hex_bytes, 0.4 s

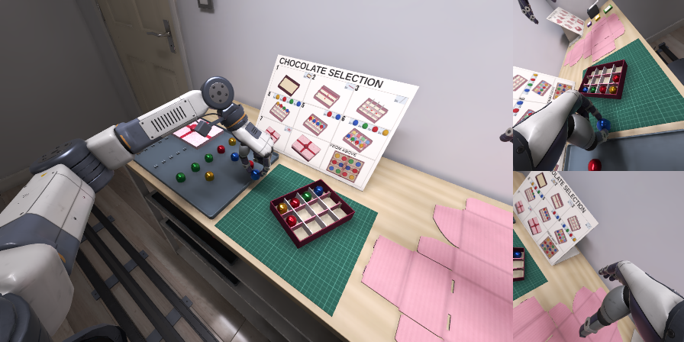R 420 210 245, 0 100 0, 27 0 96, 96, tips 15 -12 123, 21 106 124, 4 106 125, -13 107 122, -28 104 102. L -1 409 419, -2 100 1, -94 -2 34, 10, tips 15 -28 124, 15 -63 125, 6 -44 64, -9 -41 57, -21 -41 52. Base. Head 15 44. Camera 482, 0 70 72, 100 0 0

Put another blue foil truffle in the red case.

8008008008008008000008008008008008008008008008008008008008008008009663D781D7F97FC79BFFF8008008008008008008008008007F47F77F7800800800800800800800800
